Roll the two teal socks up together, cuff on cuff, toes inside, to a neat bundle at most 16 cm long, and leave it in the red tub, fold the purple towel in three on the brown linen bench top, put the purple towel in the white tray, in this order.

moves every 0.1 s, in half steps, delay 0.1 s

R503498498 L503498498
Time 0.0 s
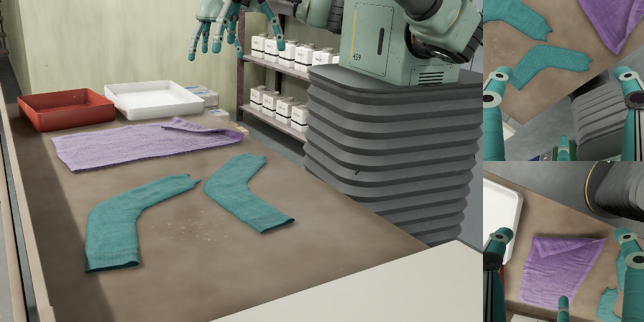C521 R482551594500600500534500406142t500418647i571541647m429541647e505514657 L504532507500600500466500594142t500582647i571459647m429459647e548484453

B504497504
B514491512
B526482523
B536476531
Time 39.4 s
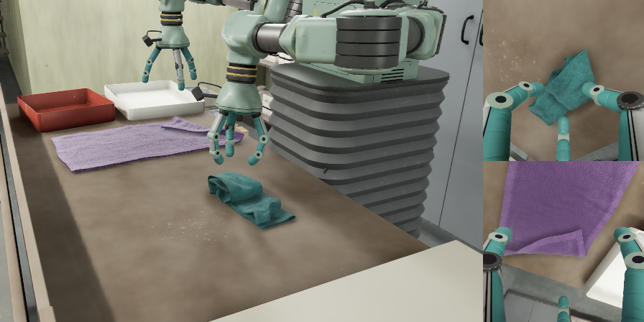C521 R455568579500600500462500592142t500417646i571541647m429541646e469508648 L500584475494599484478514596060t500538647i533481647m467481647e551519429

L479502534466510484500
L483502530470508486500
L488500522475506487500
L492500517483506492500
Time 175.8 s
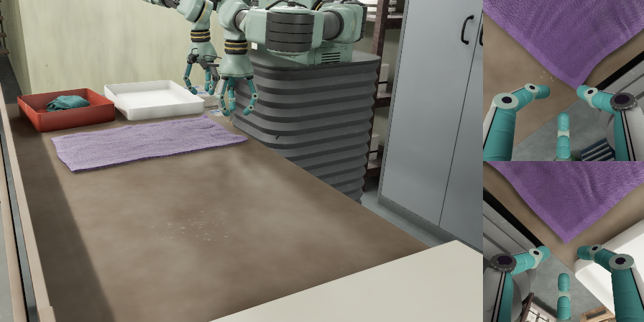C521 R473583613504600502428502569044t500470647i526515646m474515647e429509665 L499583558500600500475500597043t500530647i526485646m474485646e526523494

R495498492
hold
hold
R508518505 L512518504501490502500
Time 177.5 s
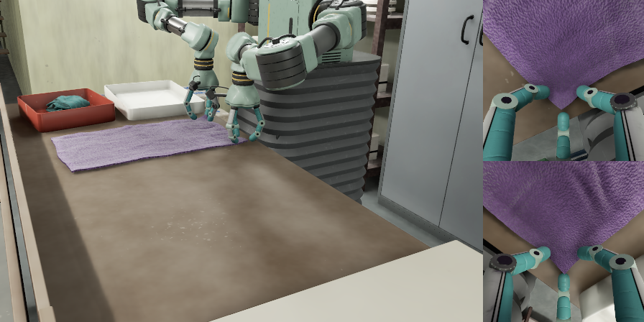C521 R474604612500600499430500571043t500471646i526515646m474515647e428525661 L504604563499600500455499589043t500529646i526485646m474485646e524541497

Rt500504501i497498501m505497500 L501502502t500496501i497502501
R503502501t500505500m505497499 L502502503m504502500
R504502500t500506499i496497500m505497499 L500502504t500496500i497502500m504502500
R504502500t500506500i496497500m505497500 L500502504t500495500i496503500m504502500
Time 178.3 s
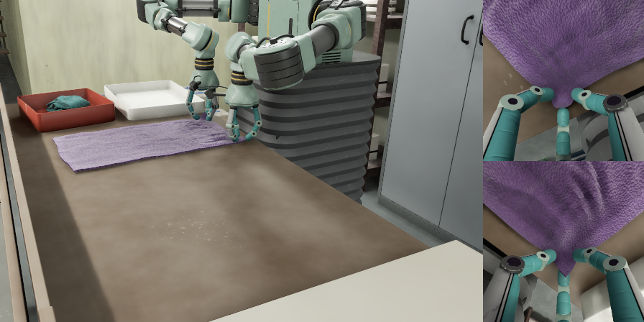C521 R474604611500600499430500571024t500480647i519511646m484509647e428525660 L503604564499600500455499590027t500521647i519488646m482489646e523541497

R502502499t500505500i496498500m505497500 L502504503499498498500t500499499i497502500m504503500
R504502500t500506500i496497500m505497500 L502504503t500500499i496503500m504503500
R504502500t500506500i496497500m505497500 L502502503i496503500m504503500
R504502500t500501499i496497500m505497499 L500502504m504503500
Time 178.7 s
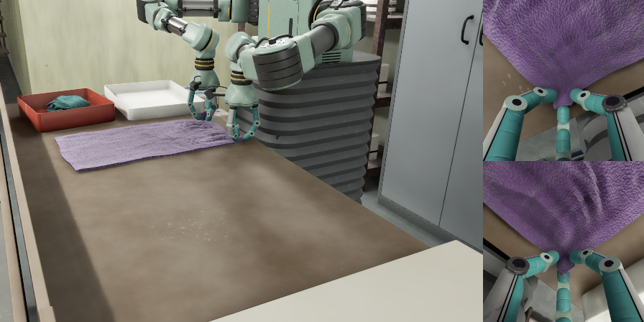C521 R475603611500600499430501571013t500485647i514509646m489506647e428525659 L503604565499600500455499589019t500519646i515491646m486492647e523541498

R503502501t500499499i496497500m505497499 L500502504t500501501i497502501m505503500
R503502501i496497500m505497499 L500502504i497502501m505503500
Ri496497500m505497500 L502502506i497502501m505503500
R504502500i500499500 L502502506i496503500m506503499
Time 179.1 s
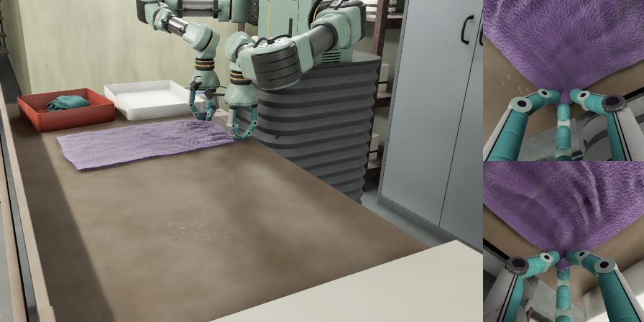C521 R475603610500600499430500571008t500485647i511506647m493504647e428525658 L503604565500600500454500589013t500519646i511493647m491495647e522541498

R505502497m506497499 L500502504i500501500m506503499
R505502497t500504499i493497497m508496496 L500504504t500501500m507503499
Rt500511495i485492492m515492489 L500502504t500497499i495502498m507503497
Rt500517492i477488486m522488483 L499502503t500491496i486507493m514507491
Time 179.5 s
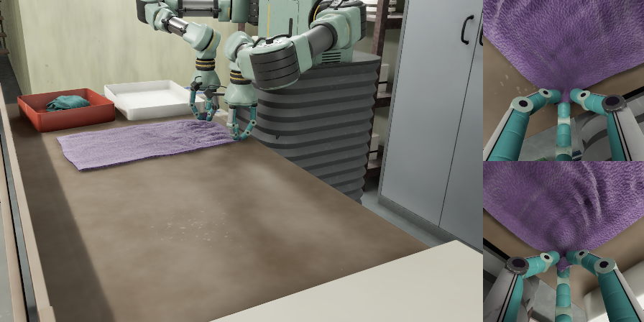C521 R475603610500600500430500571006t500486646i512506647m494503648e428525657 L503603566500600500455500589011t500519646i512494647m493497648e521541499

R503500501t500517491i477488485m523487482 Lt500485493i479511487m521511484
L501502502t500484492i477512485m524512482
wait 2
R501486502502506496500 L501486502502496499500
R501470502504514495500 L501470502504492495500
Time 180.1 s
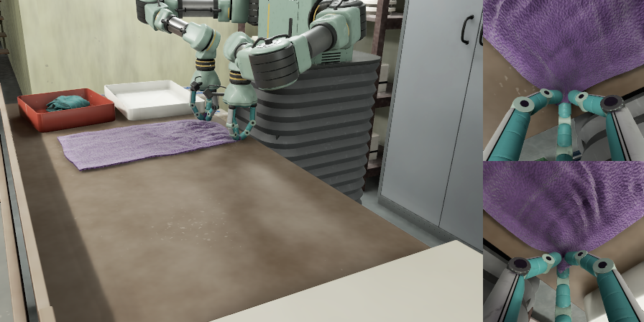C521 R475604610500600500430500571004t500488646i510505646m495502647e428525657 L502604566500600500455500589007t500516645i511496646m493498647e521542499

R500450500505524492500 L500450500505484492500
R503436501506530491500 L502436499504480488500
R504428502510534489500 L504428502506476487500
R505424504511536488500 L505424504506476487500
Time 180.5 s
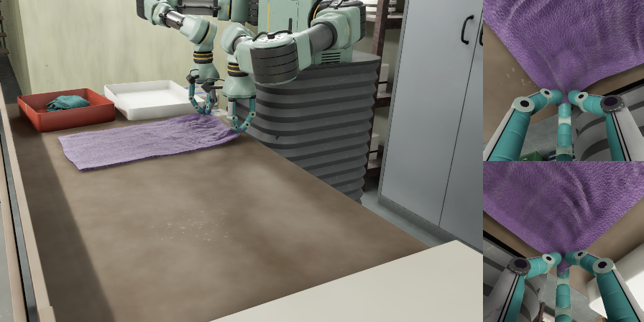C521 R475596610504600502440501580003t500488646i510505646m495502647e428521659 L502596566504600503447500585006t500516645i510496646m493498647e521538498

R508424505511536488500 L509424506505474485500
R510424505510536489500 L510422505505474485500
R513424506512536490500 L511424507504474483500
R514424508512536490500 L513424506502476485500
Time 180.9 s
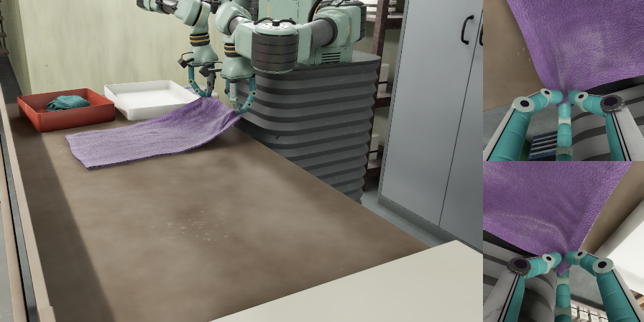C521 R477582610513599507459499591003t500488646i510504646m495502647e428515662 L504583567512599508434502575006t500516645i510496646m493498647e521532498

R513428506514534491500 L513428509502478485500
R511432507514532491500 L513432509503478486500
R510442505512526493500 L511442507501480487500
R508452505510522494500 L509452504501484490500
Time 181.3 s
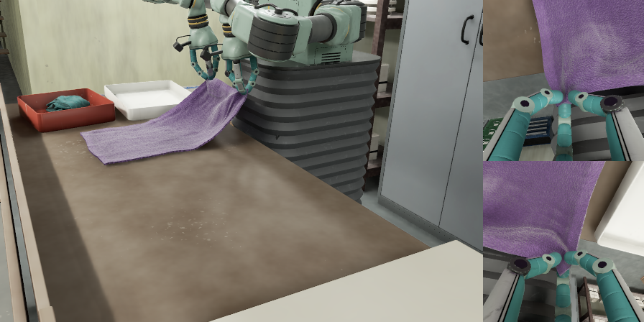C521 R479569612520597512480492598003t500488645i510504646m495502647e429509663 L506569568520597512424508564006t500516645i510497646m493498647e520526498

R507470503 L507470503
R504486502i477489485
hold
hold
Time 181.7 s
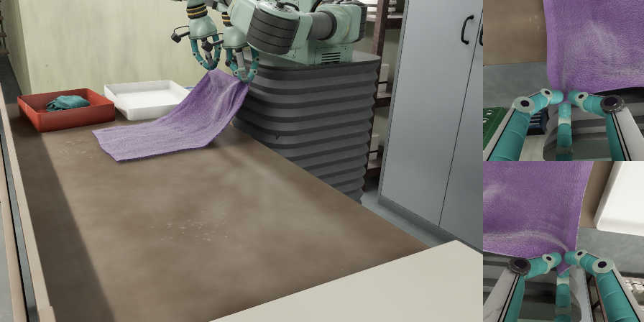C521 R480563612524596514490489599003t500488645i510504646m495502647e429506664 L507563569523596514420511559006t500516645i510497646m493498647e519523498

hold
hold
L502498503
R503498501500502500500
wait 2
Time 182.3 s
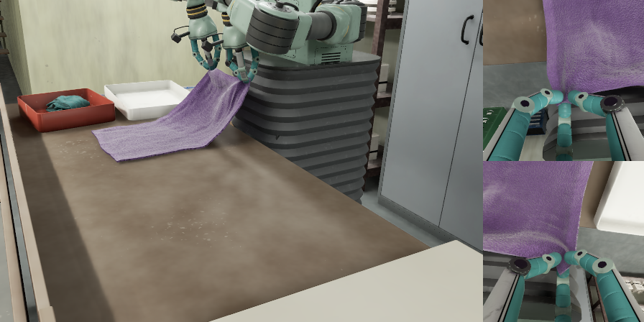C521 R480563612525596514490488599003t500488645i510504646m495502647e429506664 L507563569523596514420511559006t500516645i510497646m493498647e519523498

hold
R487504494503508501500 L489504493498490497500
R472510485506518501500 L472510482497482495500
R454516472510528501500 L454518472495472492500
R445522466511534503500 L445524466494466490500
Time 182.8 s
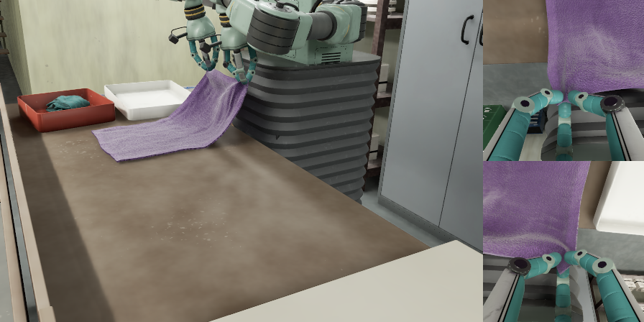C521 R477564611525596514495487599003t500488645i511504646m495502647e429507664 L505564568524596514417513555006t500516645i510497646m493498647e520523498

R443530465514536503500 L443530465492462491500
R445536469514538503500e497512488 L445536466492460491500e500522500
R449544471514538503500e497522481 L449544468491460489500e495528503
R452550473514538503500 L453550470491462489500
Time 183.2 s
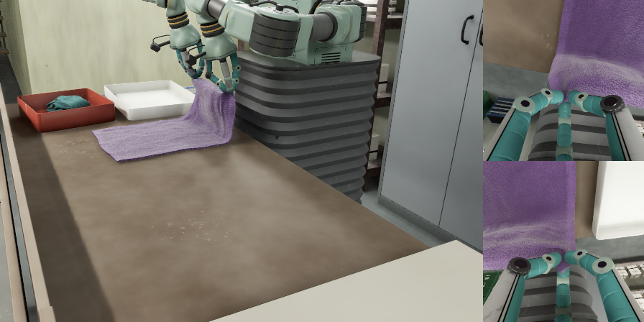C521 R467569605528595516517479596003t500488645i511503646m495502647e429509662 L494570561527595516408521534006t500515645i510497646m493498647e521525498

R456558476514538503500 L458556475489462490500
R459562476514538503500 L462562477489462490500
R463566479515538505500 L465566477488462489500
R464568480515536505500 L465568477491464489500
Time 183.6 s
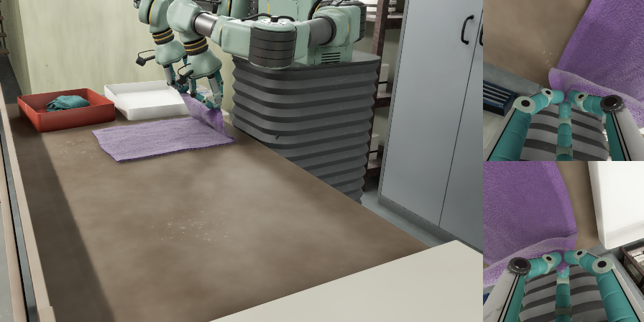C521 R458580600531594518540471587002t500488645i511503646m496502647e428516658 L486580556530594517405529509006t500516645i510498646m493498647e519531499

R467568481512530504500 L466568479492470491500
R470568483508522502500 L472568482494478494500
R476558489504512502500 L479558485495488496500
R484546493 L486546490497494499500
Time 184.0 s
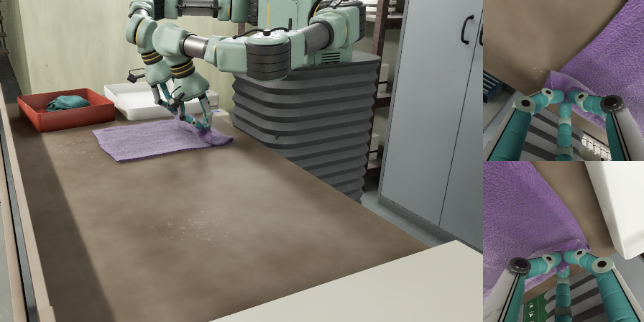C521 R452593595533593519557465575002t500489645i511503646m496502647e428524653 L479593552533592519407535489006t500516645i510498646m493498647e518538501

R492526498 L492526495
hold
hold
hold
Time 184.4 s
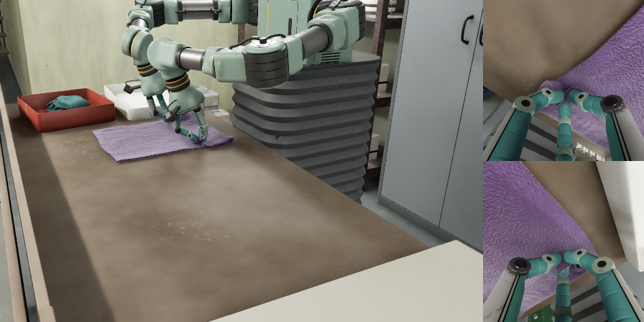C521 R449600594532593519558465573002t500489645i511502646m496501647e429527651 L477600551533592519408536486006t500516645i510498646m493498647e517542502

R502496506495500510500t500514492i477491485 L506496498495500510500t500486493i478508486m523511483
R503496508488500519500t500507496i485495491m512494490 L508496497488500519500t500492496i486503492m514506489
R504494510485500526500t500493500i501505498m493505498 L511494498485500526500t500505500i503494499m495495497
R505494511487500527500t500483501i513512500m480512500 L512494500484500527500t500513501i514487501m483488499
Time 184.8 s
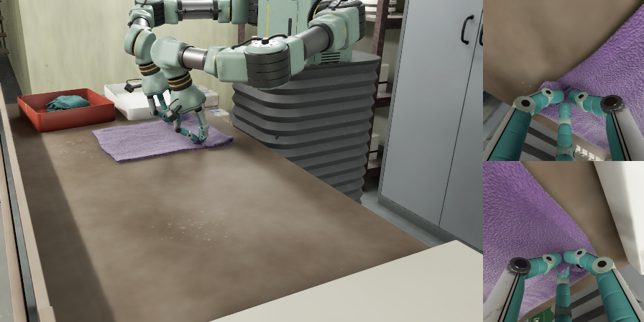C521 R449600594527595516560470574003t500488645i512503646m496502647e428527653 L477600550528595516406530485006t500516645i510498646m493498647e518542501

R502494511485500528500t500481502i515513501m478513501 L512494500484500527500t500514502i516486502m480486501
R503496508484500527500t500486501 L510496501484500527500t500512502i514490502
R503496508484500527500t500495500i506504500m492505500 L509496499484500527500t500504501i506496501m493495501e519506488
R505496508484500527500t500499500m498501500 L509496499485500528500i502500500m498499500
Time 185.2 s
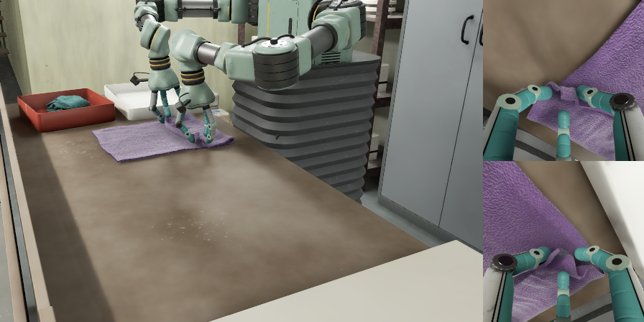C521 R449600596510599507564488576041t500470646i525514647m476514647e428525659 L478600550511599506402512483042t500530647i524485647m476486646e522541498

R505496508484500527500t500501500 L509496499485500528500t500499500
R505496508485500526500t500502499i497498499m504498499 L509496499484500527500
R504496507485498526500t500506498i491495497m509495497 L509496499484502527500
R499498506485498526500t500510497i487492496m513493495 L505498497484500524500
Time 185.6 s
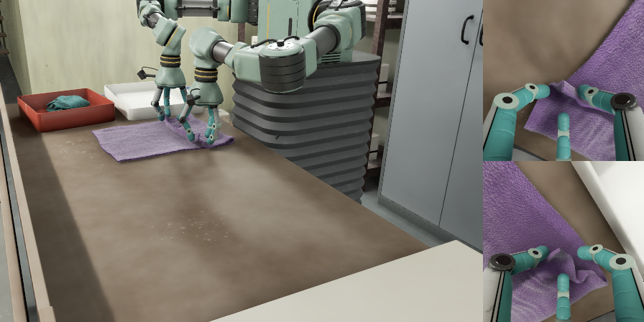C521 R449599597493600496565507576044t500470646i526515646m475514646e428524662 L479599549493600496402493482045t500531647i526485647m474485646e526542496

R481498496490500518500t500508498i490494497 L489498486492500517500
R459496483495502508500t500503500i496498500m504498500 L467498474
R434492471500506500500t500492503i511506504m489506504 L440492457501496502500
R421484465498512497500 L429484450502488499500
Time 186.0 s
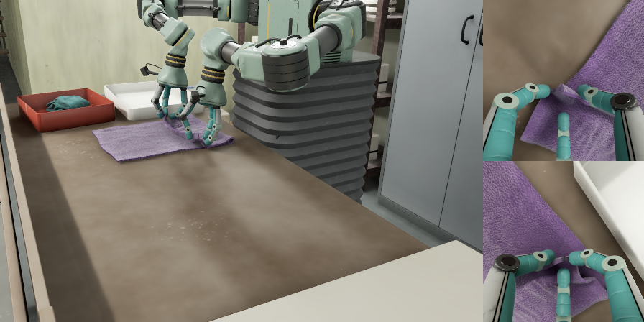C521 R445599596482598490563520575020t500479644i514508643m486508642e427524663 L476599546482598490403480483045t500531647i526485647m474485646e527541495

R433470469497522495500 L438470458506476498500
R453458478497532492500 L457458473509468499500
R470454483496538490500 L470454483509462499500
R474458485496542490500 L473458484508460497500
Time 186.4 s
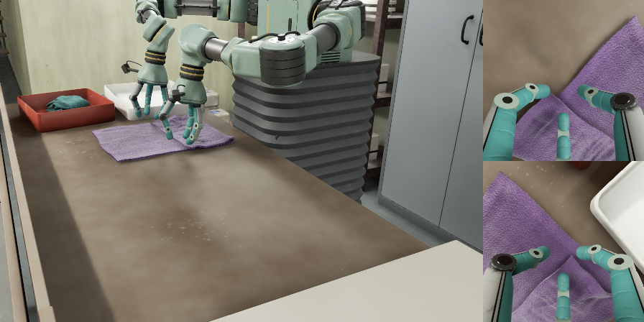C521 R433595590484598491572518567043t500470647i525515647m475514646e428522663 L465595539484598491406482471045t500530647i526485647m474485646e525539496

R472468482498542489500 L469466481510458496500
R467476481499542491500 L464474480510458496500
R463482479499542491500 L460482478510458496500
R462488477499542491500 L458488475507458496500
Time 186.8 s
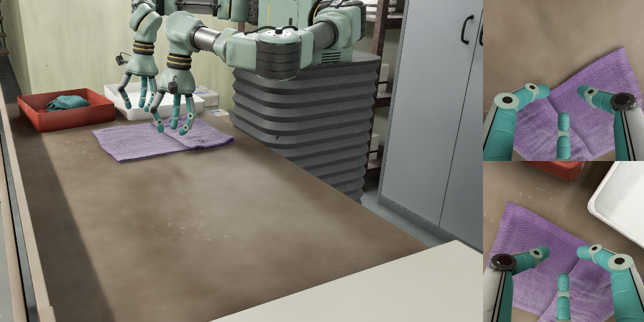C521 R427589587489599493589513545043t500470647i526515647m474515646e428520660 L459589535488599493417487446045t500530647i526485647m474485646e522536497

R461490475499542491500 L457492473507458496500
R461492475500540493500 L457492473507460496500
R459494476500540493500 L455494474507460496500
R459496476502540492500 L455494474504460495500
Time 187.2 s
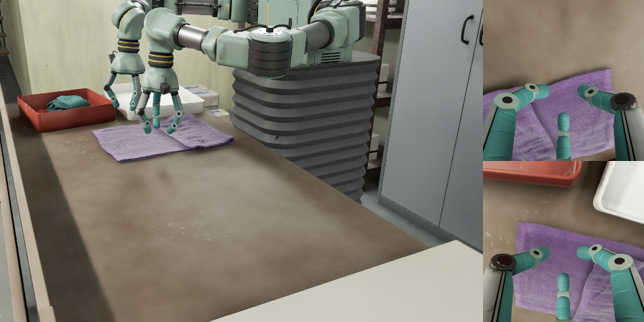C521 R420587582493600496598508519043t500470647i526515647m474515646e428521655 L451587530493600496434492425045t500530647i526485647m474485646e517535501

R458494475503542493500 L455494474504458495500
R461494475503540493500 L457494473504460495500
R465494477501538494500 L461494475504464495500
R468494483502532496500 L466494479502468496500
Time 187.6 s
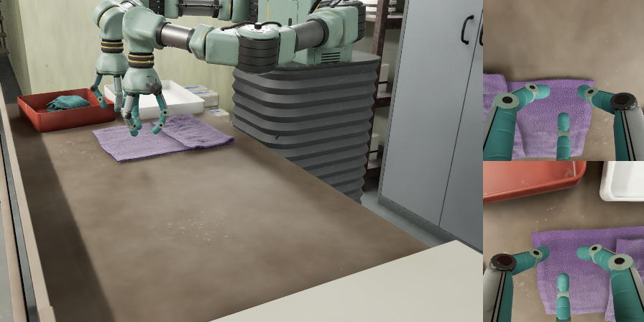C521 R412587577497600499600503493043t500470647i526515647m474515646e430522647 L442587525498600498456497410045t500530647i526485647m474485646e511534506

R475494487501526497500 L474494485501474497500
R483496492502518499500 L481496488502482499500
R492496495500510500500 L491496494500490500500
hold
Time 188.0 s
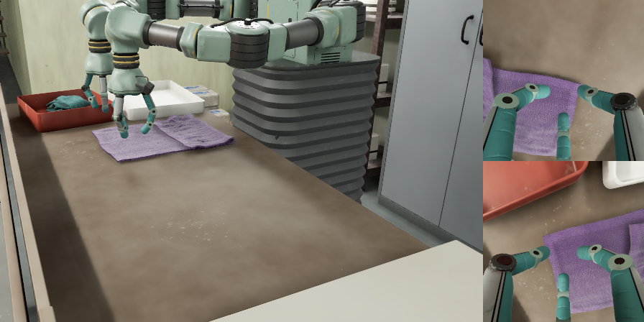C521 R406586574500600500597500475043t500470647i526515647m474515646e431522641 L437586521501600500472500404045t500530647i526485647m474485646e506533510

hold
hold
hold
R491514501 L492514503
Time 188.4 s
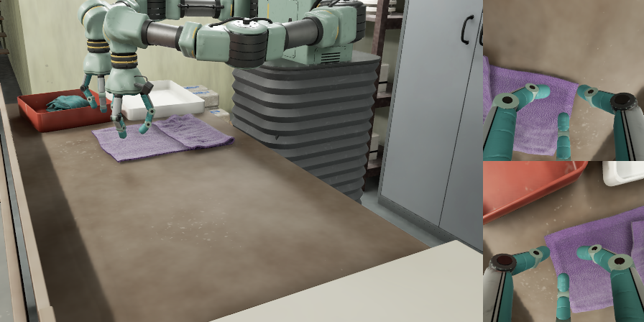C521 R406586574500600500597500474043t500470647i526515647m474515646e432522640 L436586521500600499474500404045t500530647i526485647m474485646e506533511

R480532498 L482532505
R475552497 L475552506
R475560497 L475560506501500502500
R483560499500500500500 L483560506
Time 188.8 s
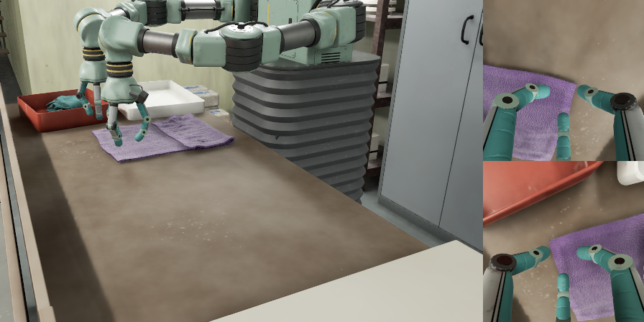C521 R402593573500600500597500474043t500470647i526515647m474515646e432525638 L432593521501600500474500404045t500530647i526485647m474485646e503535514

R491552501 L492552505
R500540500 L499540503
R501528502 L504528502
R504516502 L503514501
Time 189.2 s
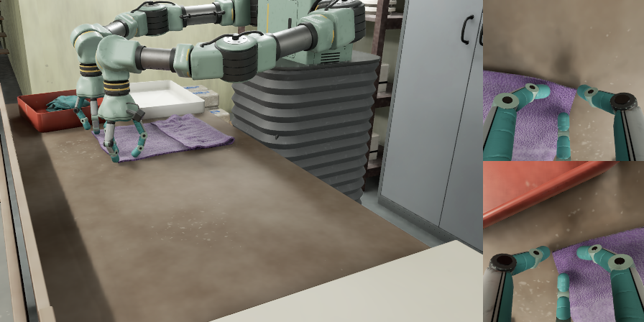C521 R400603573500600500597500474043t500470647i526515647m474515646e434532634 L430603522500600500474500404045t500530647i526485647m474485646e501541518

hold
hold
hold
Rt500504500i497499501m503499501 L503504501t500495499i496501500m503502500
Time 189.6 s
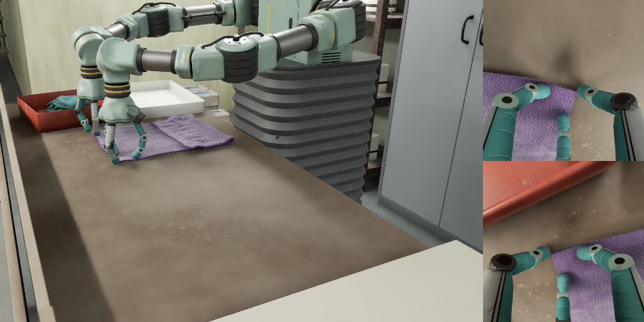C521 R400604573500600500597500474043t500470647i526514646m474514646e434533634 L430603522500600500474500404044t500530647i526485646m474485646e501542518

R503504501t500505500i496498500m504498500 Lt500494499i496502500
Rt500505500m504498500 L502504503i496502500m504502500
R504504500t500505500i496498500m505498500 Lt500495500i496502500
R504504500t500505500i496498500 L502504503i496502500m504502500
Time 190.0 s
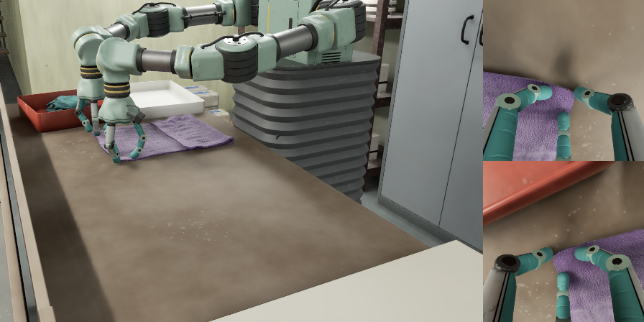C521 R400604573500600500597500474036t500475647i523513646m476513646e434533634 L430604522499600500474500404037t500525646i523487646m476486646e501542518

R504504500t500505500m504498500 L502504503t500496500
R504504500t500505500i496498500m505498500 L500504504t500496500i496501500m504502500
R504502500t500505500 Lt500496500i497501500m504502500
Rt500505500i496498501m505498500 L502506503t500496500i497501500
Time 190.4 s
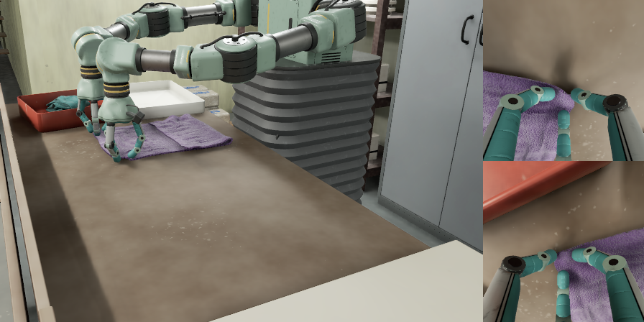C521 R400604572500600500597500474027t500482647i519511646m479512647e434533633 L429604523499600500474500404028t500520646i519489646m478488646e501542519

R506504501t500505500m505498500 L502506503t500496500i497501501m504502500
R506504501t500505500i496498500m505497500 L502504503t500495500i497501501
R506504498t500505500i495498500m505497500 L502504503t500495500i497501501m504502500
Rt500505500i495498500m506497500 L502506503t500495500i496502500m504502500
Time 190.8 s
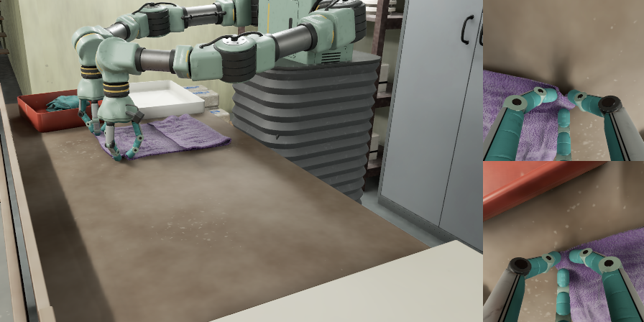C521 R401603571500600500597500474018t500488647i515508647m482510647e434533633 L429604524499600500474500404021t500515647i516491646m480489646e500542519

R504504500t500506499i496498500m501500499 L502506503t500495500i496502500m504502500
R506504501t500506499i495498500 L502506503t500495500i496502500m504502500
R506504501t500506499i495497500 L502506503t500495500i496502500m505502500
R506504498t500506500i500499500 L503506505i499500500m505502500
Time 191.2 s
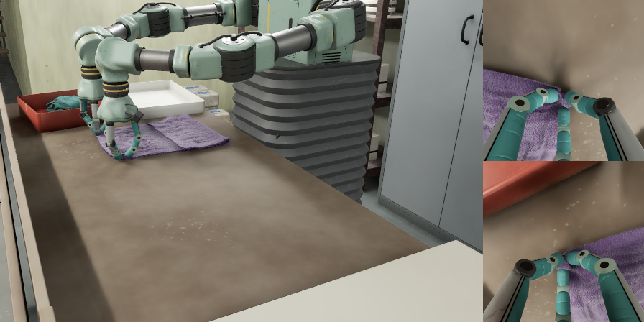C521 R401603571500600500596500474011t500492647i511507647m483509646e435533632 L429603524499600500474500404015t500510647i514492647m483491647e500542520

Rt500507496i492495495m509495496 L503506505t500499499m505503500
R506504498t500514491i483490489m518490491 L503506505i500500499m505503499
Rt500518488i477485484m523487487 L502504503m503502500
Lt500490496i491505496m509505496
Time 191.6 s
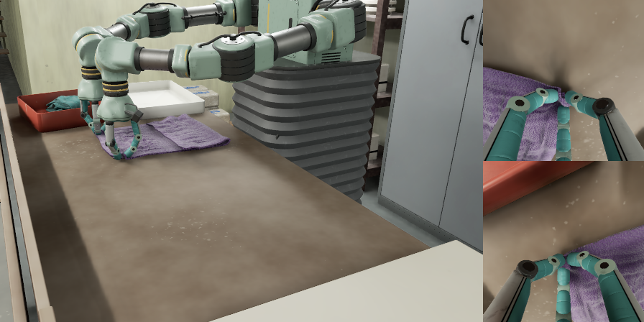C521 R402604570500600500597500474006t500494646i510508646m488507645e435533632 L428603525499600500474500404013t500511648i514492647m486492647e499542520

Lt500484492i483510491m516509490
Lt500480489i478514486m522513485
hold
Lm519512487
hold
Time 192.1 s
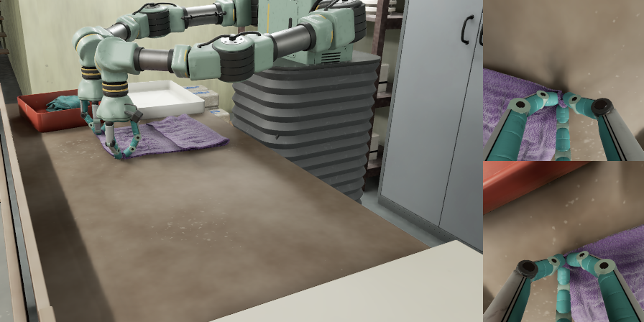C521 R402604570500600500597500474005t500495646i510508646m489507645e435533632 L428604525499600500474500404007t500507646i510490646m490492645e499542521

R504500502500498500500 L506500501
R508488505498490501500 L509490504498510501500
R511476507498482504500 L515478505497520502500
R519460512497470507500 L523462509494530506500i482515487
R527450516496462509500 L528450515494536506500
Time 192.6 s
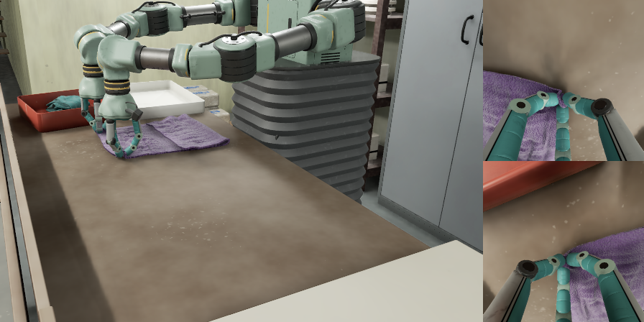C521 R402601571499600499598501481004t500494646i509507646m489507645e434532634 L429602525499600499466499406006t500507646i509490646m490492645e501542519

R539446525496458509500 L540446522493542507500
R549448528497458511500 L550450527493544507500
R560454535499458510500m518490488 L561454533493544507500
R569460539499458510500 L571460538492542505500
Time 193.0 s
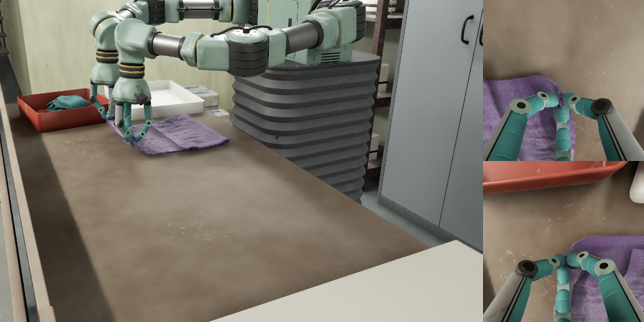C521 R409592575492600496599508507004t500494646i509508646m489506645e430525644 L436593529493600495443492418006t500507646i508490645m489493645e507537510

R577466544499458510500 L579466543492542505500
R584472547499456510500 L584470547492542505500
R588476549500456512500 L588476549490542504500
R590482549502458511500 L590482549490542504500
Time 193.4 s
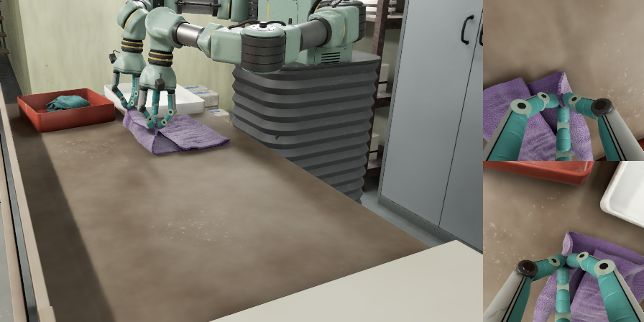C521 R423587583487599492593515534004t500495646i508508646m488506645e428520656 L450587537487599492424485437006t500507646i507490645m489493645e515534502

R591488551502458511500 L590490549488542503500
R590498552503458512500 L590496549488542503500e521502484
R585504548503458512500 L588504549488542503500e514506491
R581512546505458511500 L583512545488542503500e510506494
